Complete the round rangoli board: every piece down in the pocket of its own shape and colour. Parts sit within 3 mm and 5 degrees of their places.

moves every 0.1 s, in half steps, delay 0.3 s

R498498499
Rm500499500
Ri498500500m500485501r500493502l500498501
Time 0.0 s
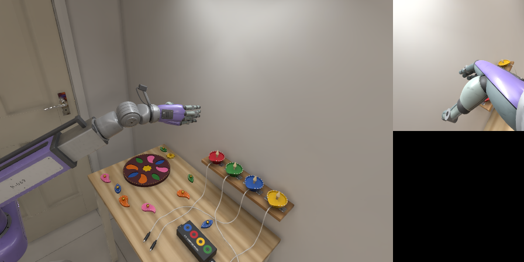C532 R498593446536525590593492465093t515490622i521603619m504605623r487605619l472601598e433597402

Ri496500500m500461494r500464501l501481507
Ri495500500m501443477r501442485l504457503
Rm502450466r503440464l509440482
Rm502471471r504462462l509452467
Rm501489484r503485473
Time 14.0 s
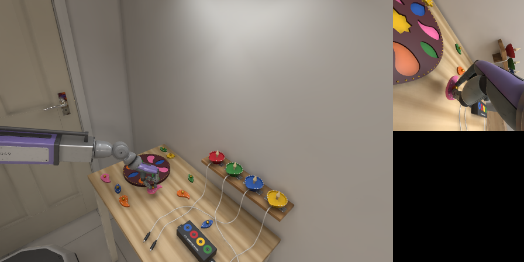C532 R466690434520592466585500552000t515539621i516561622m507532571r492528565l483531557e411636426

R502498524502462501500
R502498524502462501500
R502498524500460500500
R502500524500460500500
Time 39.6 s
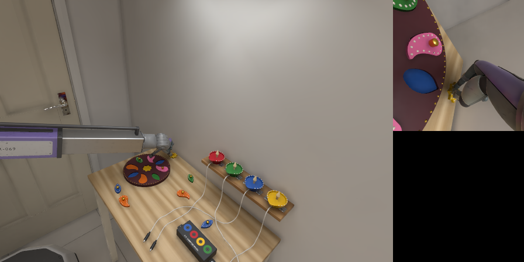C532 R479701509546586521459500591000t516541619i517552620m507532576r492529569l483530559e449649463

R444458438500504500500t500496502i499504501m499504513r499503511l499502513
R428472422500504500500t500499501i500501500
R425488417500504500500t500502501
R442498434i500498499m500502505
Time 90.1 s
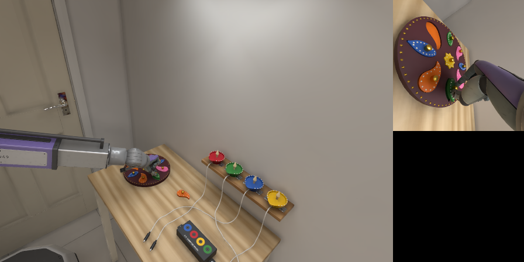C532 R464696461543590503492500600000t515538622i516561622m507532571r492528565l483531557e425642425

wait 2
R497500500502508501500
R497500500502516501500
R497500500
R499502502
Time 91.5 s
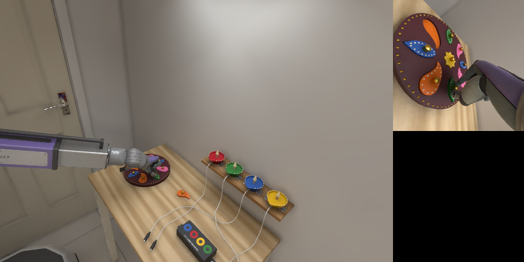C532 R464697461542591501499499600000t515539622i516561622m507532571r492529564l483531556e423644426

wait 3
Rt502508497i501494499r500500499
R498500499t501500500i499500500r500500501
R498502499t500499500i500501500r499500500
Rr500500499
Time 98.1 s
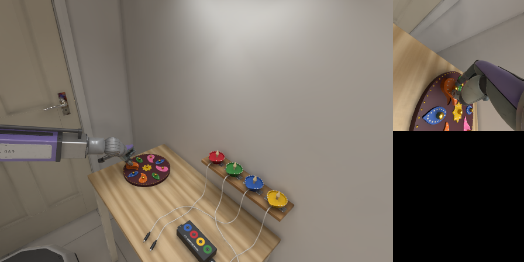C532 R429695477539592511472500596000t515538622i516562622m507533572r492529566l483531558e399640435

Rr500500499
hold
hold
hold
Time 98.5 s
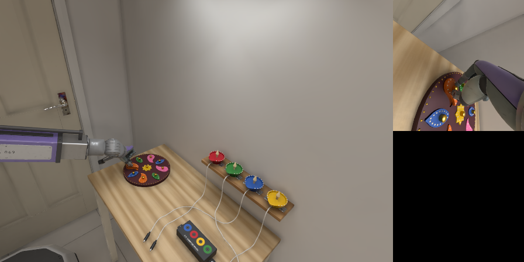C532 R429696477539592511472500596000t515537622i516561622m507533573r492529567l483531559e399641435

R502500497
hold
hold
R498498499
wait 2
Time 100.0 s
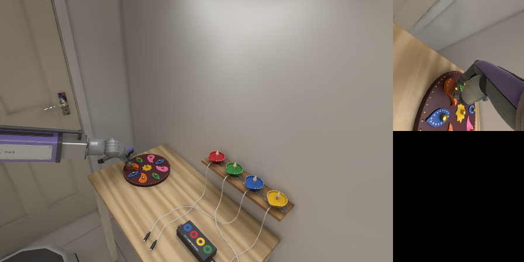C532 R429696477540591508479501598000t515537622i516561622m507533573r492529567l483531559e396641436

hold
hold
hold
hold
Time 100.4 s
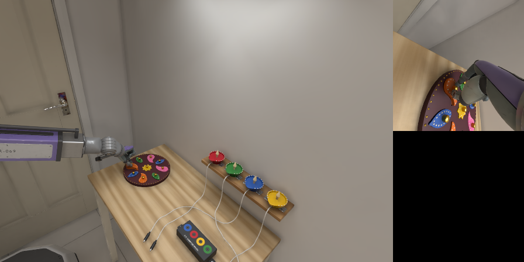C532 R429696477541591504486502599000t515537622i516561622m507533573r492529567l483531559e395641437

hold
R498500499498500499500
R498500499498498496500
R498500499
R500502497498500499500
R501504498
R503504500
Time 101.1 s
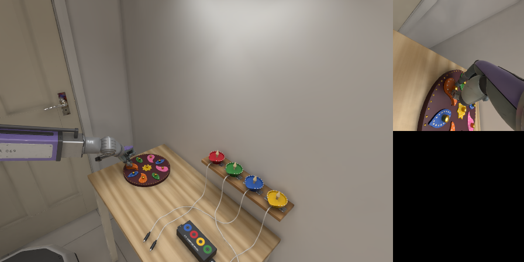C532 R429696477542591503486503599000t515537622i516561622m507533573r492529567l483531559e394641437

R500504500
R498504499
hold
hold
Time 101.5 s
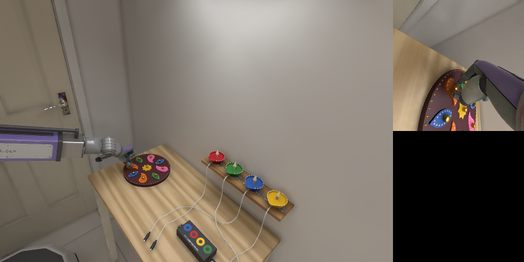C532 R429697477542591502486504599000t515537622i516561622m507533573r492529567l483531559e394642438

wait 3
R501500498t501504499i500497500r500500499l500500501
Rt501500500i500499500r500500499l500500499
R498502499t500499500i500501500r499500500l501500500
R498502499r499500500l501500500
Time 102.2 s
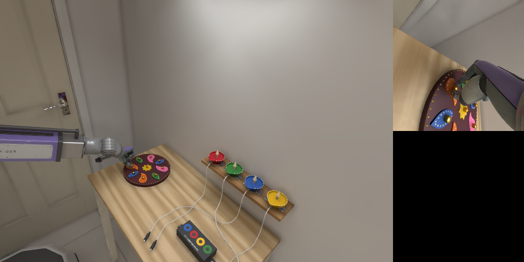C532 R429698477542591502486504599000t515537622i516561622m507533573r492529567l483531559e394642438

Rt500499500i500501500r500500501l500500501
R501496498i500502500r501500500
R501490498t500494500i499505501m500500501
R498484499t500490500i499508501m500501507r500500503l500500504
R497472500t500488499i499510500m500501505r499500505l500500506
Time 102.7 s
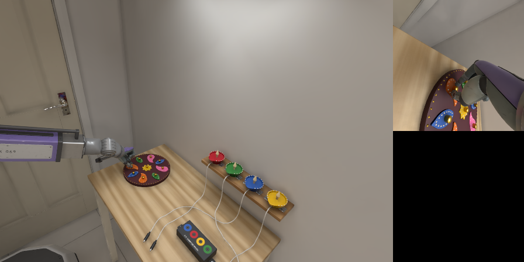C532 R429698477542591502486504599000t515536623i516562622m507533573r492529567l483531559e394642438

R494456501t500489499i499510500r499500506l500501509
R483436500t500489500i500511500m500501503r499500505
R472422501t500489500i500511500r500501503l500502505
R466424502t500490500i500510499m500501503r500501502l500501502
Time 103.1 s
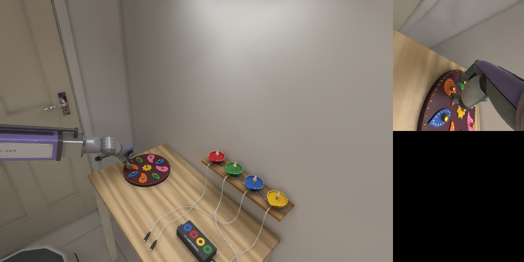C532 R429694477542591502486504599013t515525622i515572623m507534579r492529571l482530563e393638438

R469432502i500505500m500501503r500501502l500501502
R479450502m499501503r499501502l500501502
R487468500m499502505
R494484501m500501503
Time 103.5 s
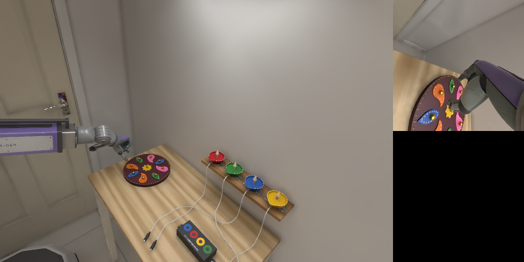C532 R423679478542591502486504599032t515512622i515585623m507535582r492530577l482532569e387625437

Rm500501502
hold
hold
hold
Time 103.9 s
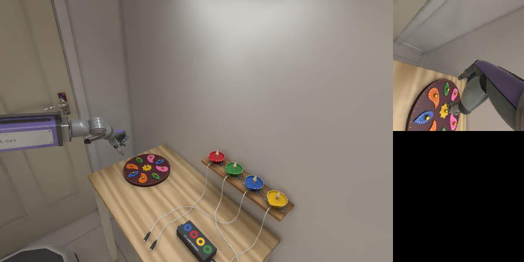C532 R421673478542591502486504599035t515511622i515585623m506536586r491531578l482533570e385621437

hold
hold
hold
hold
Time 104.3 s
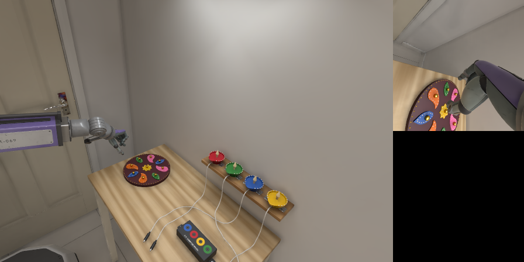C532 R421673478542591502486504599036t515510622i515585623m506536586r491531578l482533570e385621437

hold
hold
hold
hold
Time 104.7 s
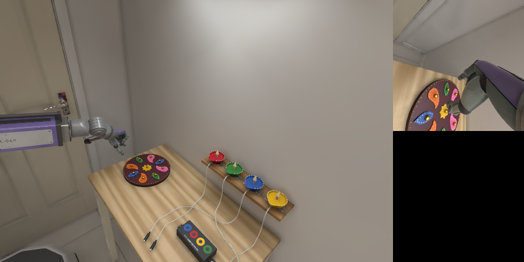C532 R421673478542591502486504599036t515510622i515585623m506536586r491531578l482533570e385621437

done
